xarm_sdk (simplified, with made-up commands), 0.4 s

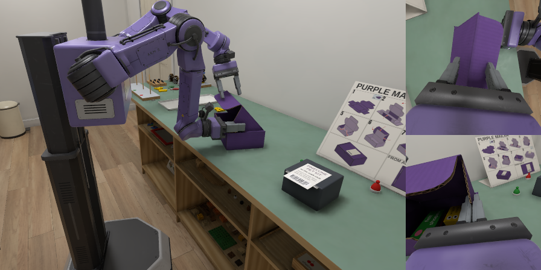R 540 -99 895, 100 0 -3, 1 -100 1, 6. L 527 18 990, 17 -43 -89, -98 2 -20, 60. Base. Camera 225 -967 1274, 17 89 -42, 98 -18 1
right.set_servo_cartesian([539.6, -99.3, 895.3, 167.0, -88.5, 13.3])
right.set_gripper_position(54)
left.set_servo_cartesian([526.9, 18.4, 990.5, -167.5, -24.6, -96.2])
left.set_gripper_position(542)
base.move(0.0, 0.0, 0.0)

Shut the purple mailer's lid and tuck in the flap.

right.set_servo_cartesian([540.0, -99.3, 895.4, 172.3, -88.2, 7.9])
right.set_gripper_position(0)
left.set_servo_cartesian([539.5, 18.9, 968.9, -161.8, -24.0, -98.5])
